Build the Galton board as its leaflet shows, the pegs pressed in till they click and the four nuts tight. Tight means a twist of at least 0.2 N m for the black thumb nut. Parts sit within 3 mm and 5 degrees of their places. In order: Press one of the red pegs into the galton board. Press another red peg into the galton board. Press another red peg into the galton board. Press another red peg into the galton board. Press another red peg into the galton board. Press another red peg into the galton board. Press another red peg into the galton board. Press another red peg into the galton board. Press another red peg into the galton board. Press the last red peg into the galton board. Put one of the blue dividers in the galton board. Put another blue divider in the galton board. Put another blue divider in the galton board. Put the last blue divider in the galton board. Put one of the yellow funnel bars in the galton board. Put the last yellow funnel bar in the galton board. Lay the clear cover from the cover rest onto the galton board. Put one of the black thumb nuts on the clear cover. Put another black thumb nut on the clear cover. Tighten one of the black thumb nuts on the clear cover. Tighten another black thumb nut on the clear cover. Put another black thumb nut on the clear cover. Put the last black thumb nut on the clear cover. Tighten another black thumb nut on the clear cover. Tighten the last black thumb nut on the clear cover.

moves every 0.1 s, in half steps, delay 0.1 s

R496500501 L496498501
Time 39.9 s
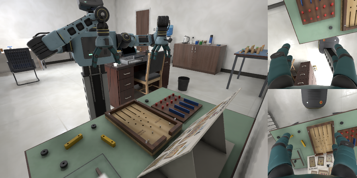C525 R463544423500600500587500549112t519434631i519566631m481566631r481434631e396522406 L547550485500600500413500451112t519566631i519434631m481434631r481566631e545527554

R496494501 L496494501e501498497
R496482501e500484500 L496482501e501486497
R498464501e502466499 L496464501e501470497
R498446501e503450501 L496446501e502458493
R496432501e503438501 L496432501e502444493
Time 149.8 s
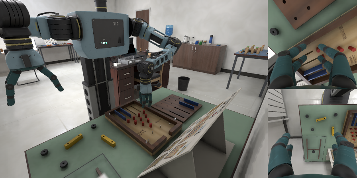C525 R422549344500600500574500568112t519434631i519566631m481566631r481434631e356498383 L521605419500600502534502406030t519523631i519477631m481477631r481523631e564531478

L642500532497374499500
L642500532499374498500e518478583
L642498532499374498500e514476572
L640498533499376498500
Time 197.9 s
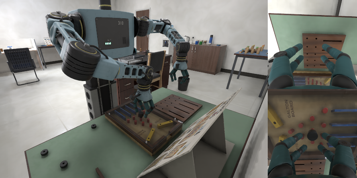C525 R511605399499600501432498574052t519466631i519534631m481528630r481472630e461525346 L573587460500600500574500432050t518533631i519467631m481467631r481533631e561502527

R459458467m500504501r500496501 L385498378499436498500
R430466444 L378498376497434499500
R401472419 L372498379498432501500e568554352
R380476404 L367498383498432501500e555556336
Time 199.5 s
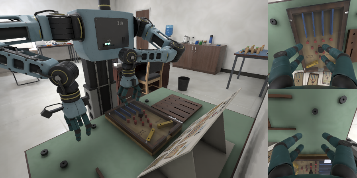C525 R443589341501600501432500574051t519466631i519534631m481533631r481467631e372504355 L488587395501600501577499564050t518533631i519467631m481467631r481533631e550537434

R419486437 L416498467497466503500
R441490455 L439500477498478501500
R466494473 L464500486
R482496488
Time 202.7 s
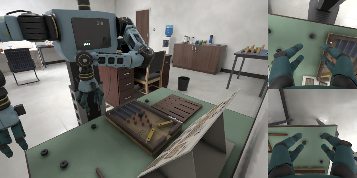C525 R404587328500600500433500574051t519466631i519534631m481533631r481467631e341505361 L448587386501600500563500578050t518533631i519467631m481467631r481533631e514538426

L503502503
L501520504
L501544502
L503576501
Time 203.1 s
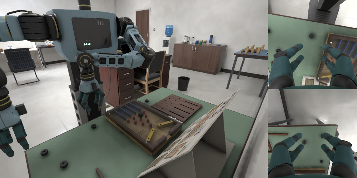C525 R405586328500600500433500574051t519466631i519534631m481533631r481467631e341505361 L449589387500600500563500578050t518533631i519467631m481467631r481533631e514539426

L504600500
L505612502
L503608503
L501590504
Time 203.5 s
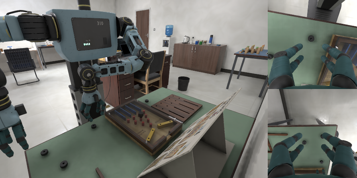C525 R405586328500600500433500574051t519466631i519534631m481533631r481467631e341505361 L450606386501600501563499578050t518533631i519467631m481467631r481533631e512544429

L501568502
L501542502
hold
hold
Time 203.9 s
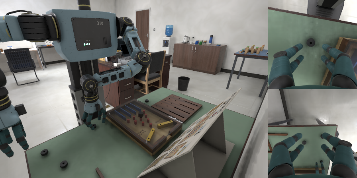C525 R405586328500600500433500574051t519466631i519534631m481533631r481467631e341505361 L450614386500600500563499578050t518533631i519467631m481467631r481533631e510547431

L500502504
hold
hold
Rt500501500i500498500m500498500r500502500 L498512501t500494500i500506500m500506500r500494500
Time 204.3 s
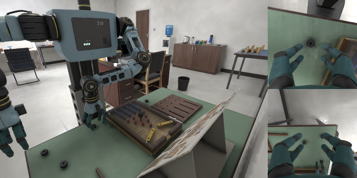C525 R405586328500600500433500574051t519466631i519534631m481533631r481467631e341505361 L450615386500600500563500578050t518533631i519467631m481467631r481533631e510547431

Ri500499500m500499500r500500501 L495526498t500488500i500512500m500512500r500488500
Rm500499500r500499500 L495534498t500488500i500513500m500512500r500488500
Rm500501500r500499500 L497530499498500501500t500488500i500513500m500512500r500488500
L498520501t500498500i500504499m500503499r500496499
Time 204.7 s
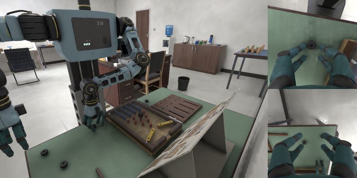C525 R405586328500600500433500574050t519467631i519533631m481532631r481467631e341505361 L449619386500600500563500578026t518520631i519479632m481478631r481521631e508548431

Lt500495498i500509497m500508497r500492497
Lt500492497i500514494m500512495r500487495
Lt500490496i500516494m500515495r500486495
Lt500490497r500489496
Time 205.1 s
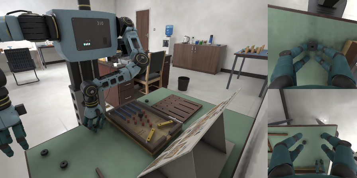C525 R405586328500600500433500574050t519467631i519533631m481533631r481467631e341505361 L449620386500600500563500578021t518519630i519482630m481489627r481510627e508548431

Lt500489497i500516495
Lt500490497r500497499
hold
hold
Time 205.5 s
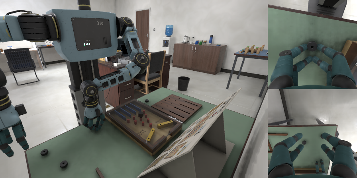C525 R405586328500600500433500574050t519467631i519533631m481533631r481467631e341505361 L449620386500600500563500578021t518518630i519482631m481493626r481507626e508548431

R501500504 L501498502
R514506509 L501482502t500494498i500511496m500498501r500502501
R534514515 L501460502t500496499i500507498m500494502r500506502
R558526522500498500500 L501430502
R581536530500496500500 L509408505m500496502r500504502e529470486
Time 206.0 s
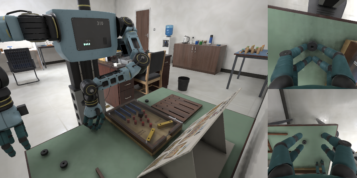C525 R408588329500600500433500574050t519467631i519533631m481533631r481467631e344505357 L449617386500600499563501578022t518519630i519481631m481490627r481509628e509547431

R604546539500494500500 L536402516t500494499i500509498m500500501r500500501
R619554545500492500500 L571412532t500493498i500511496m500502499r500497499
R617566546500492500500 L607438548t500492498i500513496m500504499r500495499
R607576541499492498500 L633466559t500491497i500514495m500505498r500495498
